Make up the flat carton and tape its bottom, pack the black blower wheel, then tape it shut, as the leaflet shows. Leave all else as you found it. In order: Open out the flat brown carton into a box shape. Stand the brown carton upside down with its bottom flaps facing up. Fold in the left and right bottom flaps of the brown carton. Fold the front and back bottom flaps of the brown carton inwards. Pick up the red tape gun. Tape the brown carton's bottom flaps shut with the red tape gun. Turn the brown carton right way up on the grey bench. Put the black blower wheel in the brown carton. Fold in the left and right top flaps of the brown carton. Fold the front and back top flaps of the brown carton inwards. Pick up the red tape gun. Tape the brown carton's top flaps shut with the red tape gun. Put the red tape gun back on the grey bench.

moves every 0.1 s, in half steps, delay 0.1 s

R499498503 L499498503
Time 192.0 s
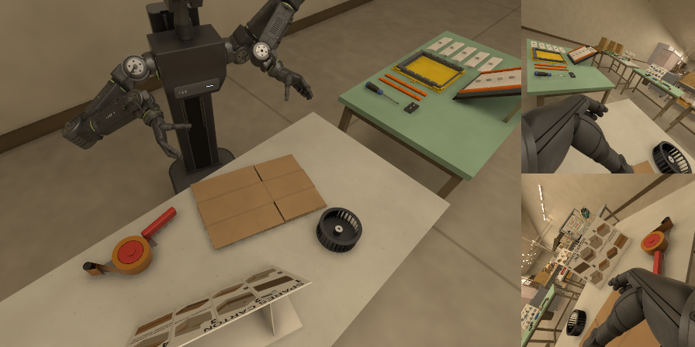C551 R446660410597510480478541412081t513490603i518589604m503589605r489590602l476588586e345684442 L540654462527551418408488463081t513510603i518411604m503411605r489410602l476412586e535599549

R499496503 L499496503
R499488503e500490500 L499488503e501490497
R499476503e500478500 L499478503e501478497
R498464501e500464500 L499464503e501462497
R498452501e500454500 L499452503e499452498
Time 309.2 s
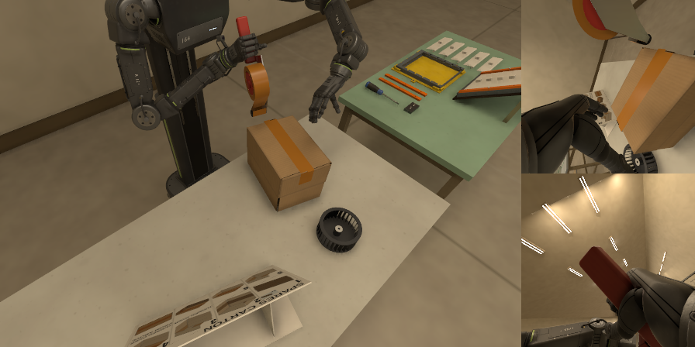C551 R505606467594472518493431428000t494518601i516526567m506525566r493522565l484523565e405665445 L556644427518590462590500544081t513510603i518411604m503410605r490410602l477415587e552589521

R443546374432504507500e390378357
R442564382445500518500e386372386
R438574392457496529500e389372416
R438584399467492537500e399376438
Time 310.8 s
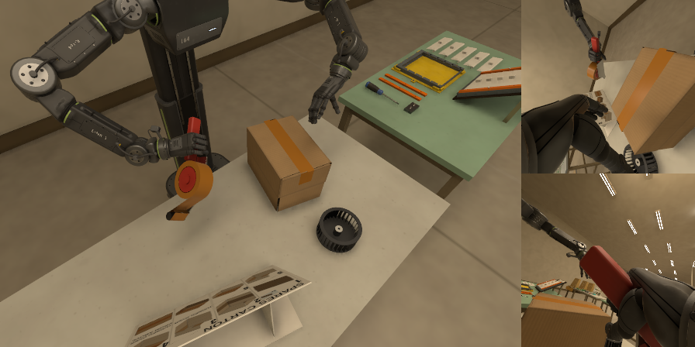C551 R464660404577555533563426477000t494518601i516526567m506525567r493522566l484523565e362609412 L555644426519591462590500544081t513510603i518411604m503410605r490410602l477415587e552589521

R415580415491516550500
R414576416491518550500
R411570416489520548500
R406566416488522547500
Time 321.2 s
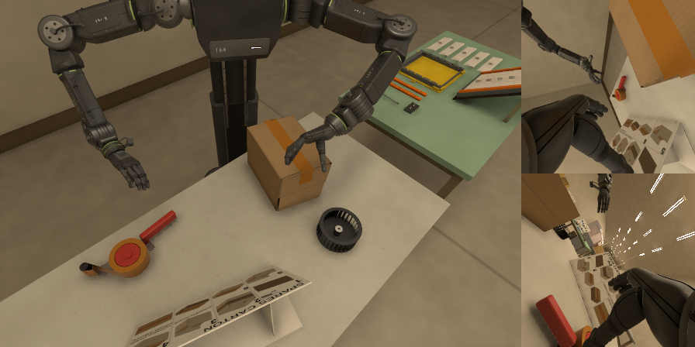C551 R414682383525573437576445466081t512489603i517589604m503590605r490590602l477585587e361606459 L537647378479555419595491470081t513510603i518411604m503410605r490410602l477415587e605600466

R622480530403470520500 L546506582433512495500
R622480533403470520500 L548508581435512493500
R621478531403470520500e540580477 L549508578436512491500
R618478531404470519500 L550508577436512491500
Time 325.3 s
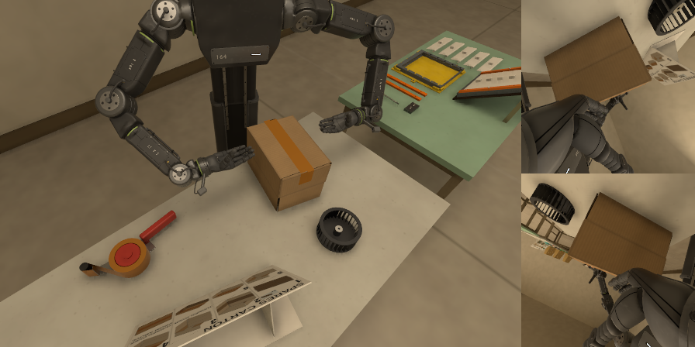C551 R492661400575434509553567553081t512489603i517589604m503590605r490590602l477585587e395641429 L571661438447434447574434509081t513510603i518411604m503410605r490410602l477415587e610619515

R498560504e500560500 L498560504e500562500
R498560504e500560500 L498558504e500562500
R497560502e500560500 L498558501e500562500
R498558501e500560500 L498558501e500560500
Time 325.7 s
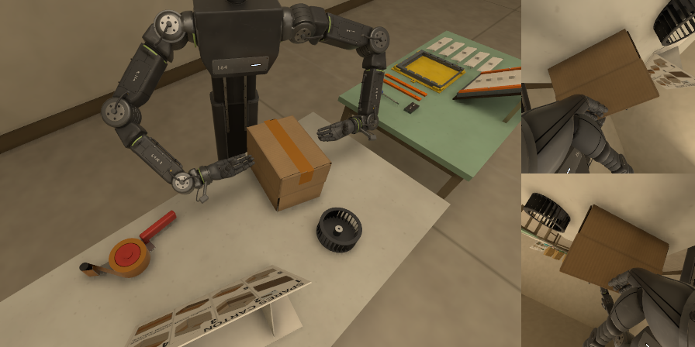C551 R492673400575434509553567553081t512489603i517589604m503590605r490590602l477585587e395651429 L571673438447434448574434509081t513510603i518411604m503410605r490410602l477415587e609629515

R498548501e497556499 L498548501e503550498
R498532501e496542501 L498534501e503534498
Re497524499
hold
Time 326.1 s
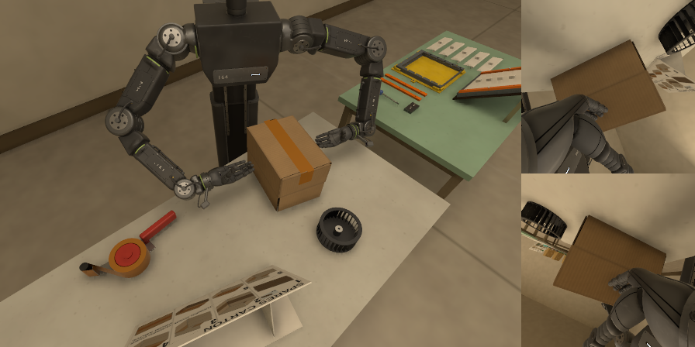C551 R492681400575434509553567553081t512489603i517589604m503590605r490590602l477585587e395660429 L571680438447434447574434508081t513510603i518411604m503410605r490410602l477415587e610637515

L497500502
hold
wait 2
R515514511499502498500 L481512494
R529526521 L465526488
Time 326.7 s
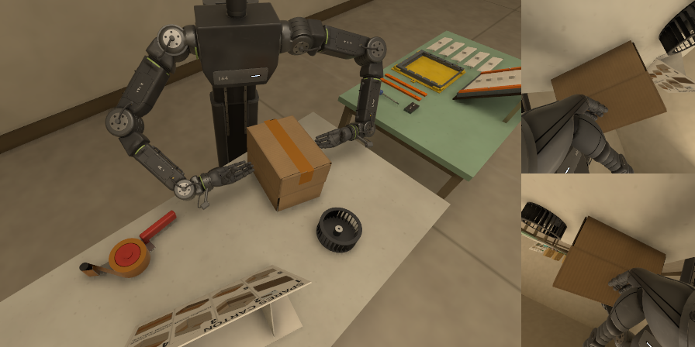C551 R492681400575434509553567553081t512489603i517589604m503590605r490590602l477585587e395661429 L571681438447434447574434509081t513510603i518411604m503410605r490410602l477415587e610638515

R539530525 L457528483
R536524524 L459522482
R531514520 L464512486
R525506515 L470506489
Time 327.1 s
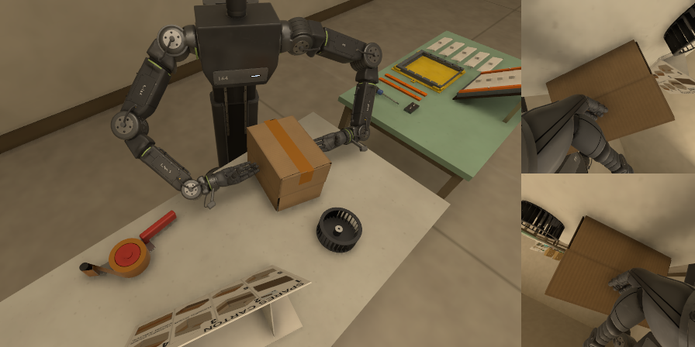C551 R497685403574433509554566552081t512489603i517589604m503590605r490590602l477585587e398665430 L565685435447433448574434509081t513510603i518411604m503410605r490410602l477415587e608645515

R517502510 L479502495
hold
R503498505 L492496498500502500500
Ri501503499m500504500 Li500497499m500496499
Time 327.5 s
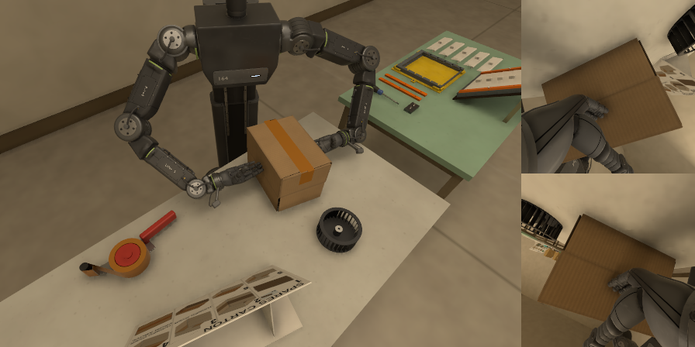C551 R500686404575434509553567552081t512489603i517587605m503587605r490589602l477585587e400666430 L562686434446434447574433508081t513510603i518413605m504413606r490410602l477415587e607647515

Ri501504499
Rr499501500 L493496500498500501500m500495499
R503488505503500498500i501505498m500506499 L493486500499500503500i500496498m500495499
R503470505506502501500r499502500 L493470500502500503500i500495498m500494499
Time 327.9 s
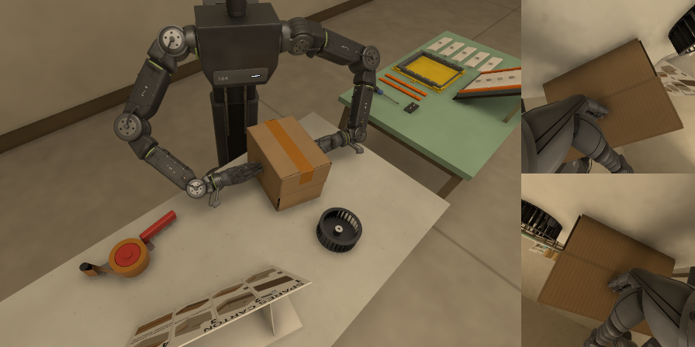C551 R500686405575434509553567552081t512489603i518586605m503587605r490589602l477585587e400666430 L562686434446435447574433508081t513511603i518413605m504413605r490410602l477415587e607647515

R504456502520502508500i501506498m500507499 L496456498517500510500
R506452498541502518500i501507497 L497452495541500521500i500494498m499493500
R507450495564500526500m500508499e473454482 L497450492563500532500
R508444497579500534500e470442477 L497444492578498539500i499494498m499492499
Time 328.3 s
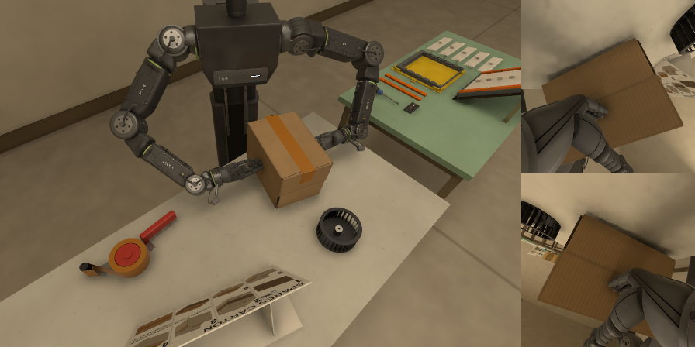C551 R500682404577436505551566555081t512489603i518588605m503587605r490590602l477585587e397663429 L562682434447436444575434504081t513511603i518413605m504413605r490411602l477415587e609641515

R508448497588500537500i500506498m500508499e471438476 L495450493585498543500i499494498
R507464500590502540500e478442479 L494464495588498544500m499492499
R504488502593502541500m500509499e488450479 L493488497589498546500i500494498m499491499
R505508504593502541500 L493508497589498546500
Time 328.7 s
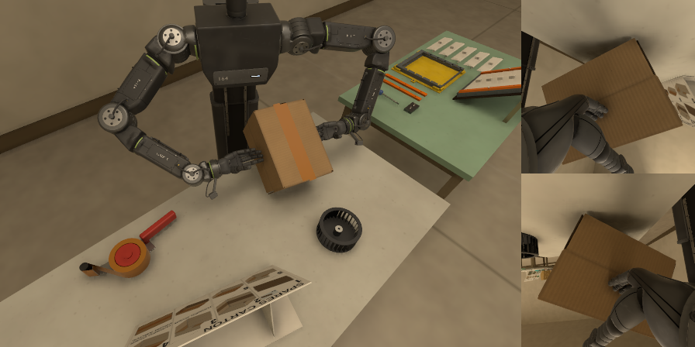C551 R501675402589459479539543582081t512489603i518589604m503588605r489590602l477586587e392653426 L563675432459459418588457478081t513511603i517412605m503412605r490410602l477414587e613624511

R505522507593502541500 L493522500589498546500i500494497
R504530509591500542500m500509499r501499500 L491530501589498546500m500490498
R503532512591500542500 L489532505591498545500
R502532513591502542500 L488532508591498545500
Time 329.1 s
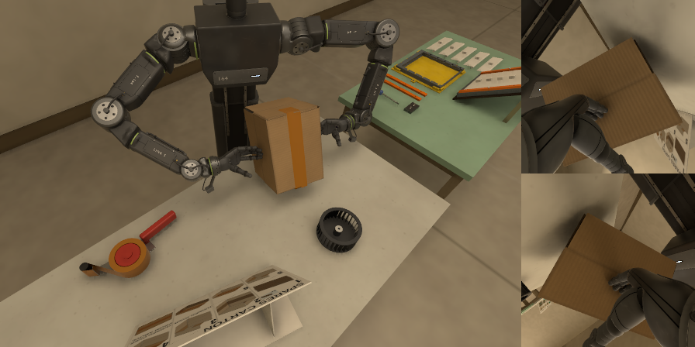C551 R501679402594495467533506594081t512489603i518590604m504589606r489591602l477586587e391647423 L564679431465495406594494465081t513511603i517412604m503413606r490410602l477414587e613619509

R501532516593502543500 L487530509593498543500i500493497m499489498
R500530517593502543500m500510498 L486528512593496543500m499488498
R498528518593502543500i499503499e527460469 L485528513593496543500
R499528520591502545500 L485528513591496542500i501493497m499488497
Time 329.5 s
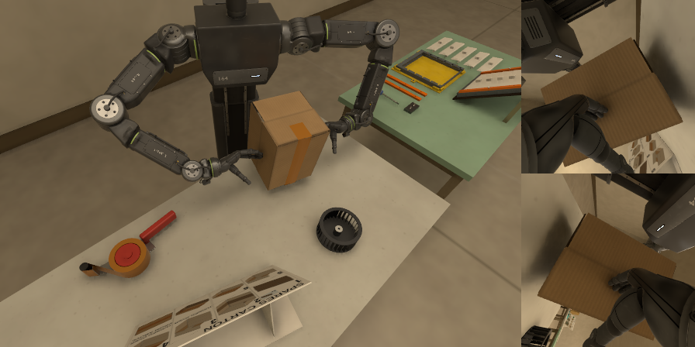C551 R500685404591532474536467587081t512489603i518590604m504588606r490590602l477586587e393642419 L563685433462532414590533472081t513511603i517411604m503412606r490410602l477414587e613620509

R497528521591502545500m499511497 L483528514591498542500m500487497
R499528523591500545500 L484528516591498542500
R497534524591500545500 L484534518591498542500
R500546524591500545500m500512497 L484546518591498542500i501495498
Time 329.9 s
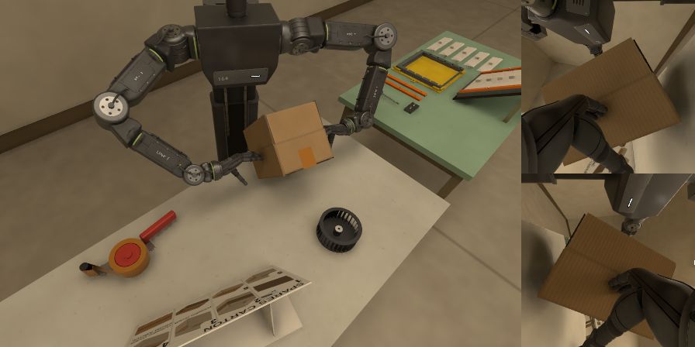C551 R499690406582557494546441567081t512489603i518589604m503588606r490590602l477586587e398636415 L561690436452558434581558493081t513511603i518410604m503411605r490410602l477414587e613625511

R499560523589500546500 L482560517593498541500
R499570523589500546500m500512497 L484570516593500541500m499488497
R499562520573500540500e551530489 L483562511577500532500
R500540514547500526500 L486542507550500519500i500497499
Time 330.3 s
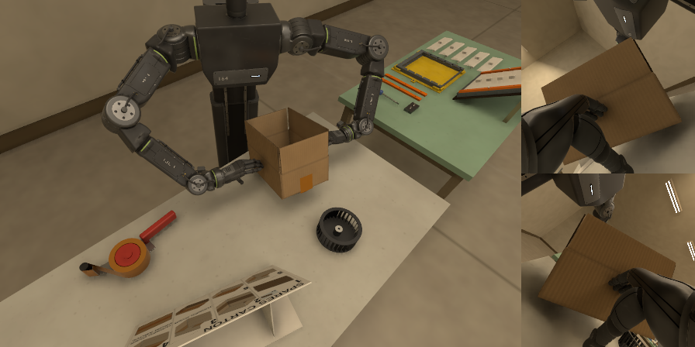C551 R497700411565569532563428529081t512489603i518590604m503589605r490590602l477586587e406637411 L559700441435569470562572531081t513510603i518409604m504410605r490410602l477414586e610638514

R502518511 L486520505524500508500m499488498
R504506509507500507500i499502499m500512497
Li501498499
R507500507 Li501498499m499488498
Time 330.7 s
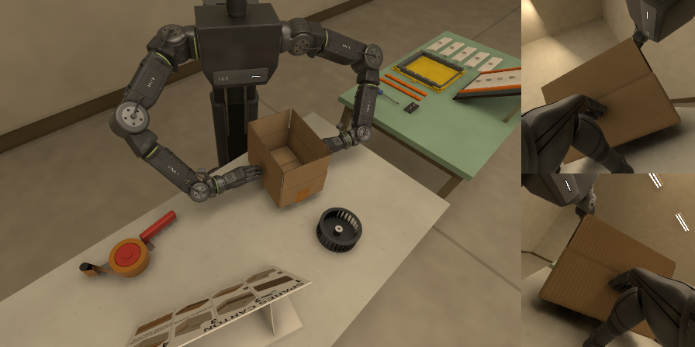C551 R496705412558567546570430514081t512489603i518590604m503589605r490590602l477586587e410640411 L559705442428568485555570546081t513510603i518409604m503410605r490410602l477413586e608645513

Ri500502499m500513497 Li501498499
hold
R505504507502500503500m501513497 L490502500504502499500m499486497
R504518509510498508500i500501499 L489518502512502504500
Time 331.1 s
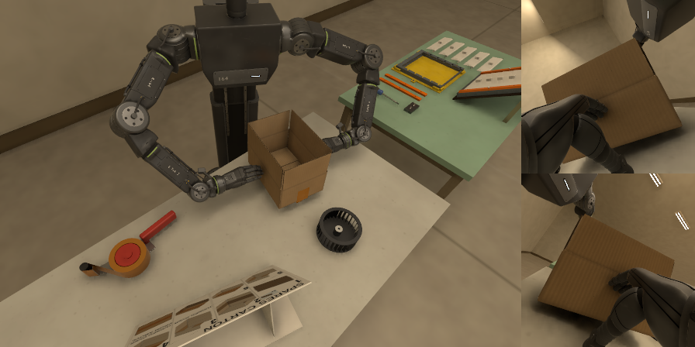C551 R496705412558568546571431513081t512489603i518589604m503589605r490590602l477586587e410640411 L559705442428568485555569546081t513510603i518411604m503412606r490410602l477413586e608645513

R504532509517498510500i500499500e521526503 L489532502519502506500m500485496
R504540509i499498500e523536506 L489540502516502506500
R506536508509500506500i499497501m500514497e517536508 L491536501511502502500
R506524508i499495502 L489524502m499485496
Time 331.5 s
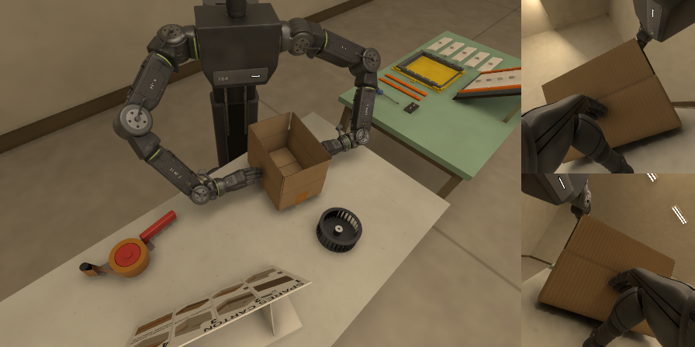C551 R496709413555566551573432509081t512489603i518589604m503588605r490590602l476587586e412644411 L558709442426566490553568551081t513511603i518410604m503411606r490410602l477413586e607649512

Rm500515497 Li500499499m499485496
Ri500501500m500516497 Li500500499
R505502507i501504499m500517497 Li500501500
Li500503502
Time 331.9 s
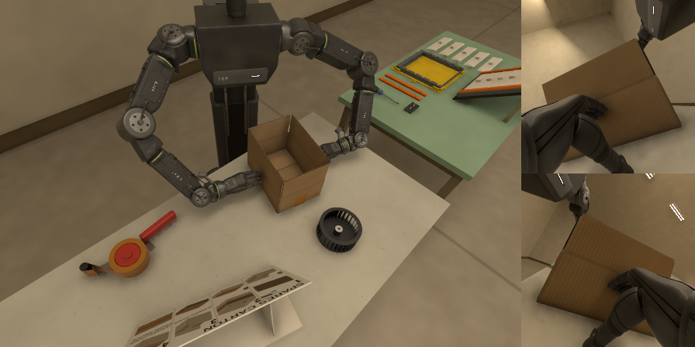C551 R496712413555565552574433507081t512489603i517585605m504588605r490590602l476587586e412647412 L558712443425566491553567552081t513511603i518410603m503411605r490410602l477413586e606651512

Rm500517496
R497498502m500517496 L502498503i500501501
R482496495 L517496510m500484496
R470488489 L528488517
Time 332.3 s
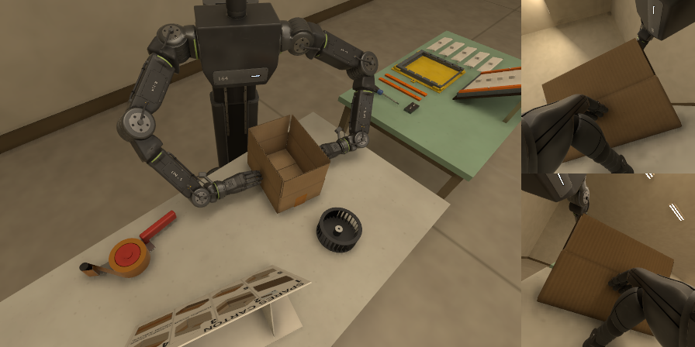C551 R496712413555565552574433507081t512489603i518589604m504589605r490590602l476587586e412647412 L558712443425566491553567552081t513511603i518412605m503411605r490410602l477413586e606651512

R463476484 L534476521i500499500
R461460485m500499500 L535460520m500503501
R464444486m500488503 L531444517m500512503
R467434486m500486503 L528434517m500513503
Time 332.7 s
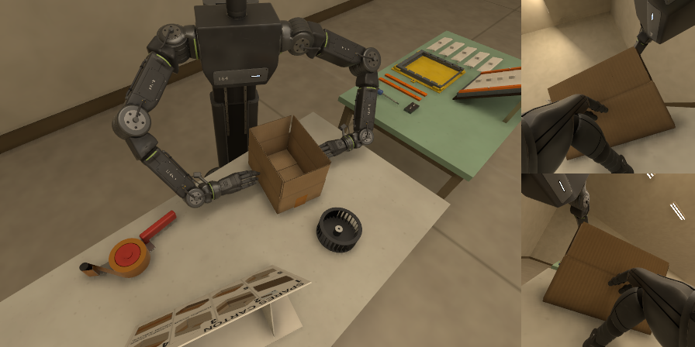C551 R492710411555566552574433507081t512489603i518589604m504605602r490590602l476587586e409644412 L563710445426566491553567552081t513511603i518411604m503396602r490410602l477413586e608646512

R469430487500498500500 L526430516m500509502
R474444491m500495501 L520444511
L510464508
hold
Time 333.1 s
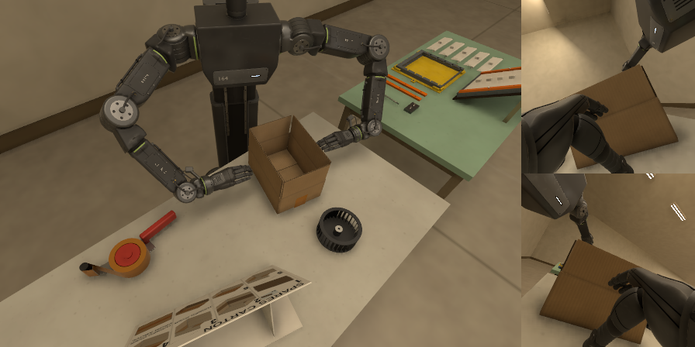C551 R486699409554566552574433508081t512489603i518589604m504591605r490590602l476587586e403636412 L568699447426567492554566552081t513511603i518412605m503410605r490410602l477413586e611634512

R498494501
L498498501
hold
hold
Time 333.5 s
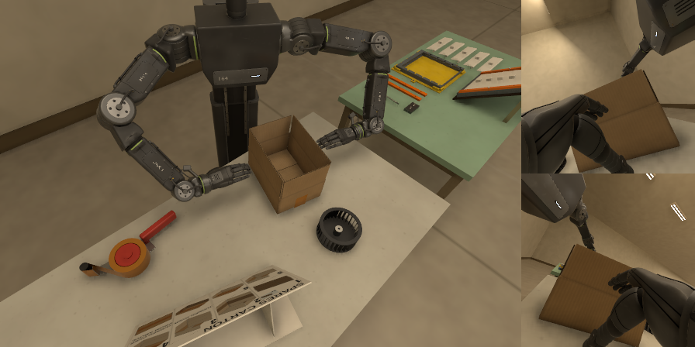C551 R486697408554566552574433508081t512489603i518589604m504590605r490590602l476587586e402635412 L569697448426566492554566552081t513511603i518412605m503410605r490410602l477413586e612632512

hold
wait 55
L513502459489484491500t500492501i500504501m500505500r500505500l500504502
L527506416476470483500t500486501i500510501m500510500r500510500l500508504
L540506381469458475500t500485501i500511500m500512500r500512500l500510505
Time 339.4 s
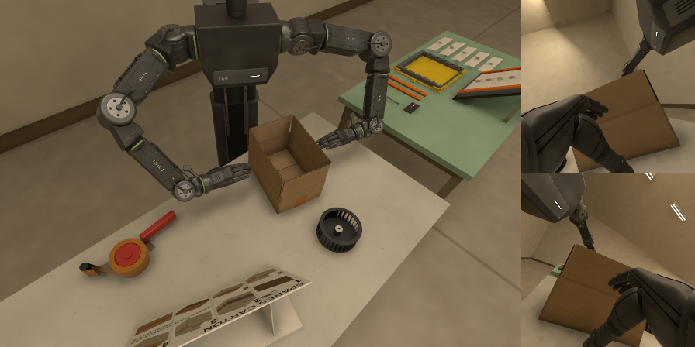C551 R486697408554566552574433508081t512489603i518589604m504590605r490590602l476587586e402635412 L569697447426567490553567552081t513509604i518413605m503411605r490411602l477414587e612632512

L545504367468452474500t500488500m500512500r500512500l500508503
L550498364471450471500t500495500i500507499m500510500r500506500
L555492363475446474500t500497500m500505500r500505500l500504501
L557486364479446476500t500497500i500502500m501500500r500504500
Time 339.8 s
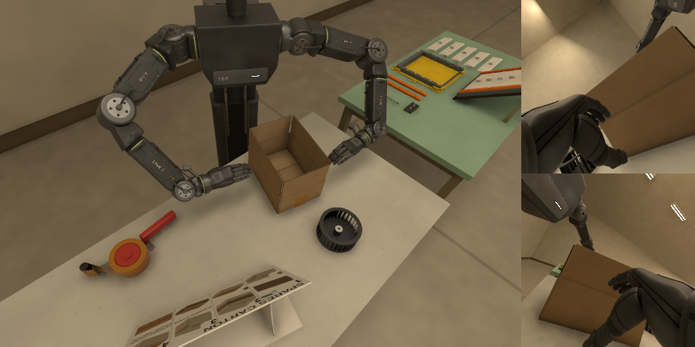C551 R486697408554566552574433508081t512489603i518589604m504590605r490590602l476587586e402635412 L576698426441572463550568553056t513493605i518425605m503426605r490425602l477425592e610640511

L560484365481444479500t500491500i500503500m500501500l500501500
L561480366485442481500t500498500i500502500
L564478367492438484500t500502500i500501500m500502500
L564474367498436487500
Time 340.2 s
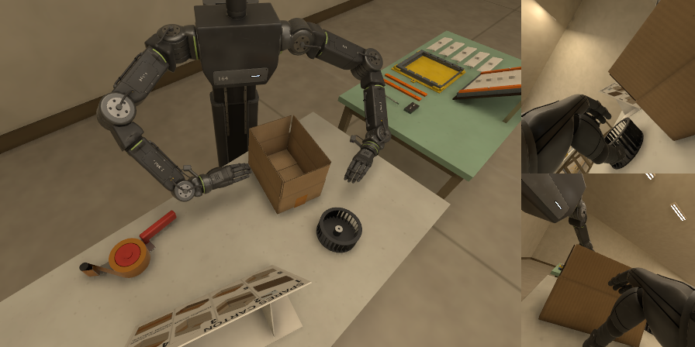C551 R486697408554566552574433508081t512489603i518589604m504590605r490590602l476587586e402635412 L586697403464573442542569560047t513488605i518430605m503428605r490429602l477427592e608648507

L560476365506434491500m500501500
L548478361517432496500t500501500
L534480358527432501500
L505480368537442504500e501428356
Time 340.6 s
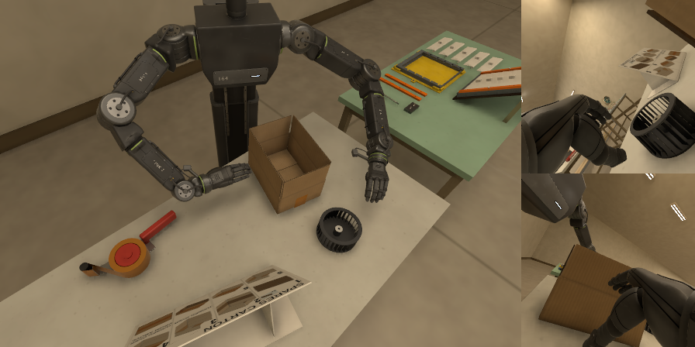C551 R486697408554566552574433508081t512489603i518589604m504590605r490590602l476587586e402635412 L597694381489576435522565572050t513492605i518429605m503429605r490429602l477427592e606653496

L479480384545454506500e492412350
L451480400552468506500
L419476413557482505500
L394466422556494503500
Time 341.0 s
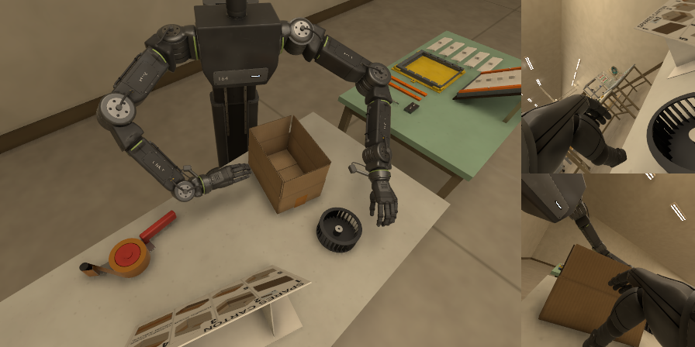C551 R486697408554566552574433508081t512489603i518589604m504590605r490590602l476587586e402635412 L596692361501588452497548588050t513492605i518429605m503429605r490429602l477427592e605642473

L374454433553506500500
L377452448545512498500
L410462467530512499500
L449478486
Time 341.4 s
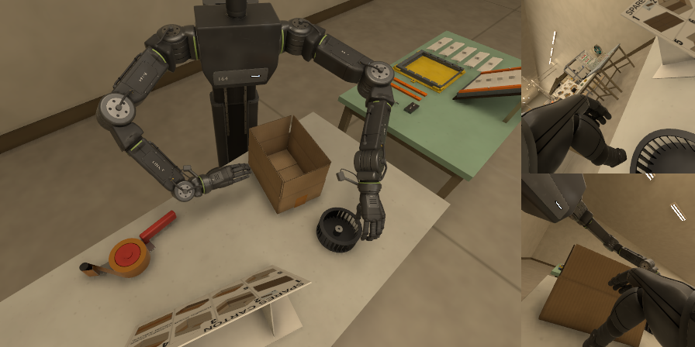C551 R486697408554566552574433508081t512489603i518589604m504590605r490590602l476587586e402635412 L579687350500598480496520598050t513492605i518429605m503429605r490429602l477427592e596629452

hold
hold
hold
hold
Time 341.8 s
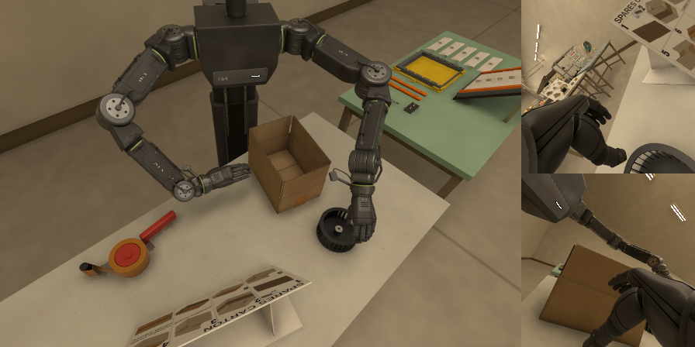C551 R485697408554566552574433508081t512489603i518589604m504590605r490590602l476587586e402635413 L572685348500599486500514599050t513492605i518429605m503429605r490429602l477427592e592626448

hold
hold
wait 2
L501526504
L501554504
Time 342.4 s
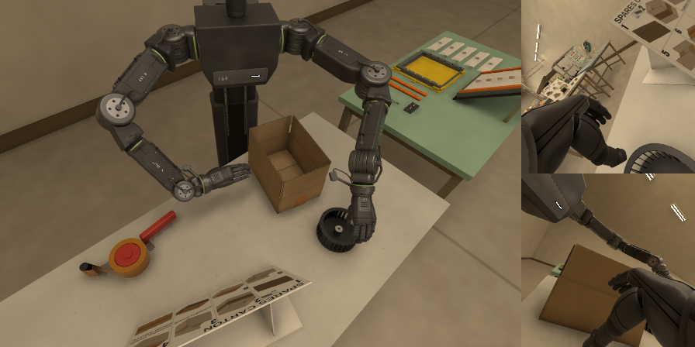C551 R485697408554566552574433508081t512489603i518589604m504590605r490590602l476587586e402635413 L572685348500599486500514599050t513492605i518429605m503429605r490429602l477427592e592627448

L501578504
L502586503
L501582504
L501574504
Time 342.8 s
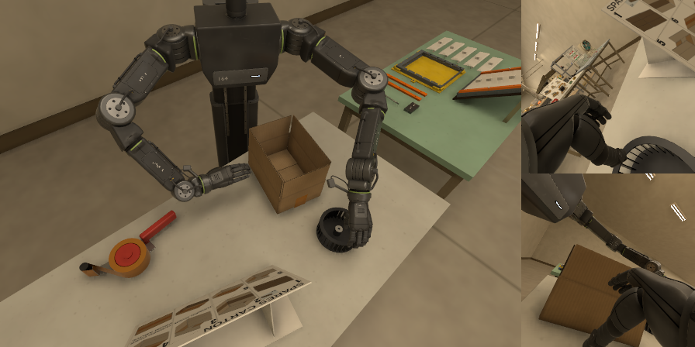C551 R485697408554566552574433508081t512489603i518589604m504590605r490590602l476587586e402635413 L573695348500599486500514599050t513492605i518429605m503429605r490429602l477427592e590632447

L501562504
L499554503e478526489
L501548504e478522486
L498544504
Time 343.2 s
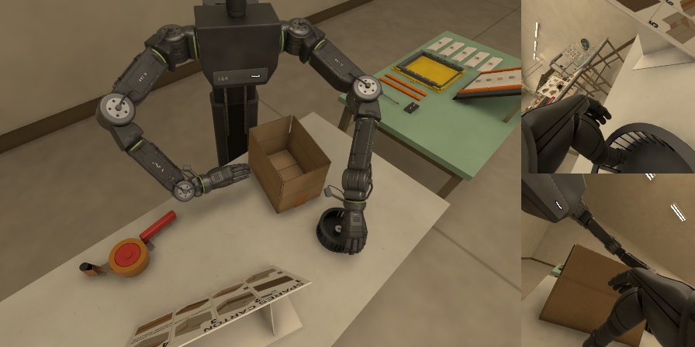C551 R485697408554566552574433508081t512489603i518589604m504590605r490590602l476587586e402635413 L573705348500599487500513599050t513492605i518429605m503429605r490429602l477427592e587638446

L499530503
hold
hold
L499500503
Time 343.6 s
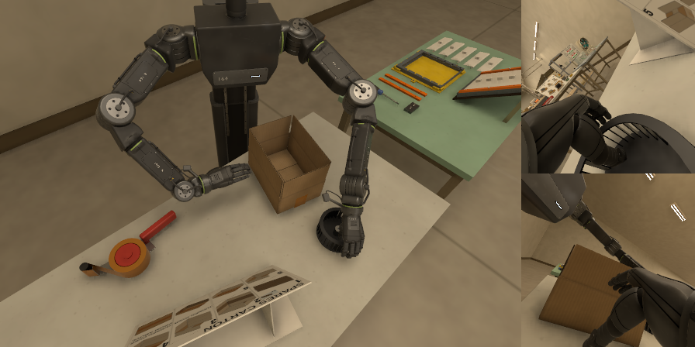C551 R485697408554566552574433508081t512489603i518589604m504590605r490590602l476587586e402635413 L573712348500599486500514599050t513492605i518429605m503429605r490429602l477427592e585640445

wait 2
Lt500499500i500502500m500502500r500502500l500501500
Lt500495500i500505500m500505500r500505500l500504500
Li500505500m500505500l500504500
Lt500495500i500505500m500505500r500505500l500504500
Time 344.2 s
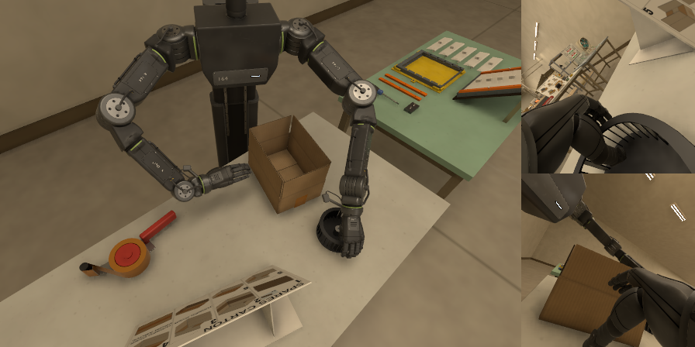C551 R485697408554566552574433508081t512489603i518589604m504590605r490590602l476587586e402635413 L573713348500599486500514599045t513490605i518432605m503432605r490432602l477430592e585640445

Lt500496500i500505500m500505500r500505500l500504500
Lt500496500i500505500m500505500r500505500l500504500
Lt500496500i500505500m500505500r500505500l500504500
Lt500496500i500505500m500505500r500505500l500504500
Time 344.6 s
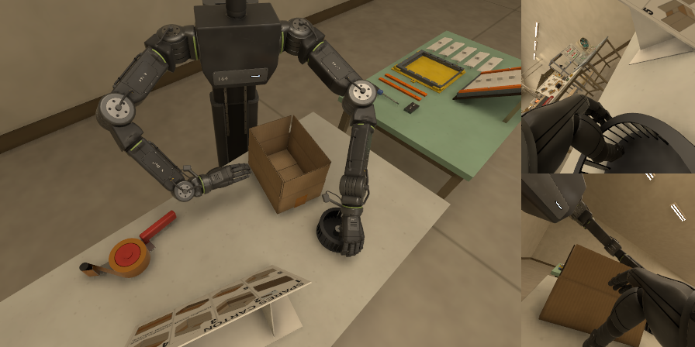C551 R485697408554566552574433508081t512489603i518589604m504590605r490590602l476587586e402635413 L573713348500599486500514599034t513485605i518438605m503438605r490438602l477435592e585640445

Lt500496500i500505500m500505500r500505500l500504500
Lt500495500i500505500m500505500r500505500l500504500
Lt500495500i500505500m500505500r500505500l500504500
Lt500495500i500505500m500505500r500505500l500505500
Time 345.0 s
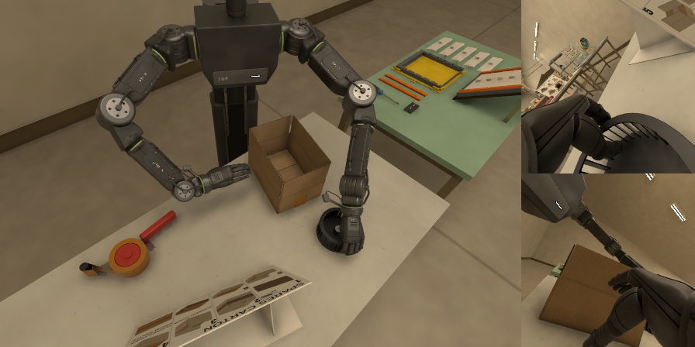C551 R485697408554566552574433508081t512489603i518589604m504590605r490590602l476587586e402635413 L573713348500599486500514599023t513480605i518444605m503444605r490444602l477440592e585640445

Lt500495500i500505500m500505500r500505500l500505500
Lt500495500i500505500m500505500r500505500l500505500
Lt499495500i500505500m500506500r500505500l500505500
Lt499495500i500505500m500506500r500505500l500505500
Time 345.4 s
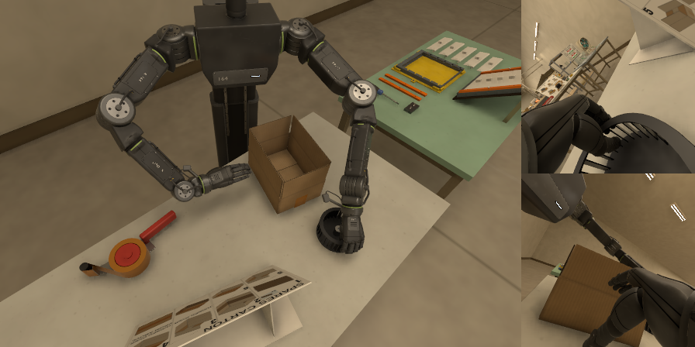C551 R485697408554566552574433508081t512489603i518589604m504590605r490590602l476587586e402635413 L573713348500599486500514599012t513474605i518450605m503450606r490450602l477446592e585640445

Lt500495500i500505500m500506500r500505500l500506500
Lt500494500i500506500m500505500r500505500l500506500
Lt500497500i500504500m500501500r500505500l500506500
Lt501492497i499504498m500502498r500505500l500507500
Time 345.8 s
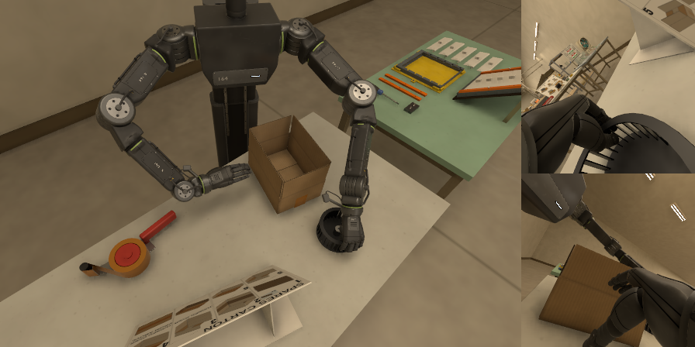C551 R485697408554566552574433508081t512489603i518589604m504590605r490590602l476587586e402635413 L573712348500599486500514599002t512470605i518455606m503456606r490456602l477452592e585640445

Lt502485494i499507496m500504497
Lt503484493i499508496
Lt503486495m500504498r500502499l500502499
Ll500502500
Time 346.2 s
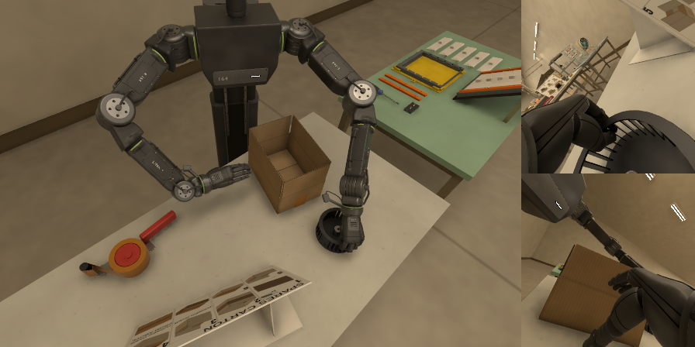C551 R486697408554566552574433508081t512489603i518589604m504590605r490590602l476587586e402635413 L573713348500599486500514599000t511465603i517457605m503457605r490460603l477458592e585640445

Lt504489496r500502500
Lr500502499
hold
L499496506
Lt504486494i499508497m501505498
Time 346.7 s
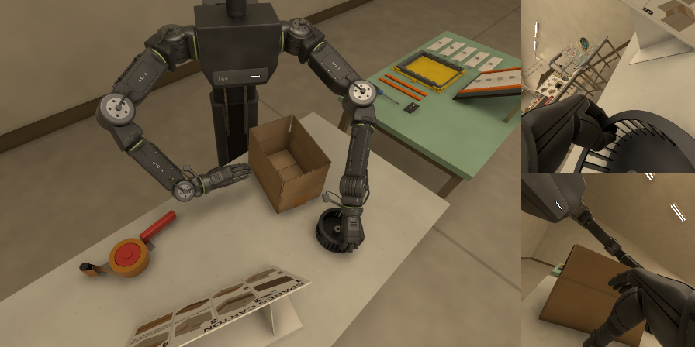C551 R485697408554566552574433508081t512489603i518589604m504590605r490590602l476587586e402635413 L573713348500599486500514599000t510465603i517458605m503457605r489461602l476460592e585640445

Lt504488496i500507498m501504499
L498496504
Li500507497
hold
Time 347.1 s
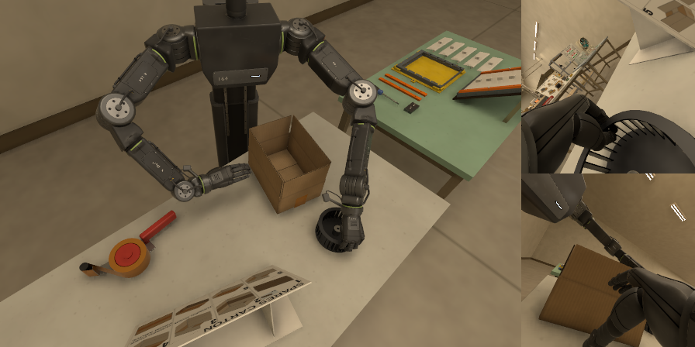C551 R485697408554566552574433508081t512489603i518589604m504590605r490590602l476587586e402635413 L573712349500599486500514599000t511465604i518458605m504458605r489461602l477460592e585640445

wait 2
L498480504
L498462504
L498440504
L498428504502500499500
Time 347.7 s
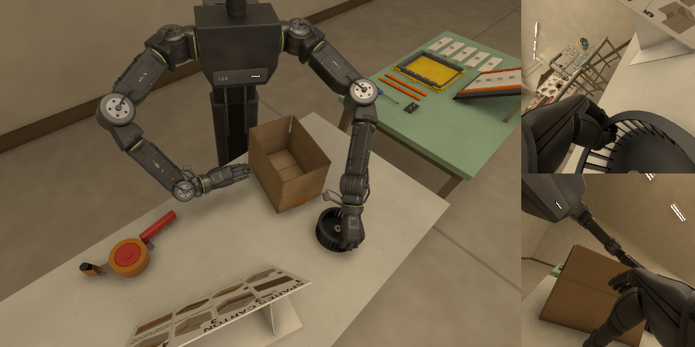C551 R485697408554566552574433508081t512489603i518589604m504590605r490590602l476587586e402635413 L573710349500599486500514599000t510465604i518458605m504458605r489461602l477460592e586639445

L499412503504500499500t504487494i499507497m500504498
L498398501t504485493i499509496
L498388501507500500500t504483492i499510495m500505497e513442498
L497384502508502502500e509440496
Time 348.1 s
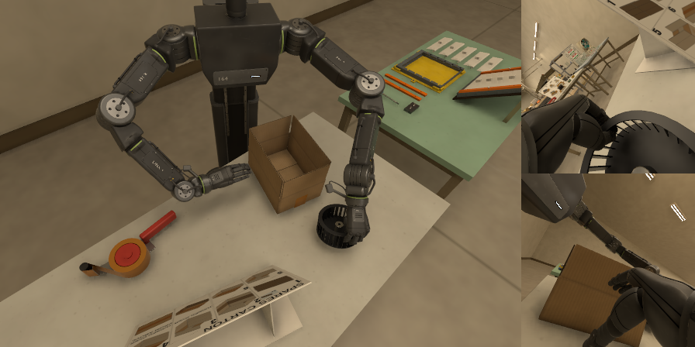C551 R486697408554566552574433508081t512489603i518589604m504590605r490590602l476587586e402635413 L573698349500599487500513599000t511464603i518458605m504458605r490462602l477460592e590633447

L498384504510502500500
L498382504510500500500i497507497
L497382502510500500500
L498382501
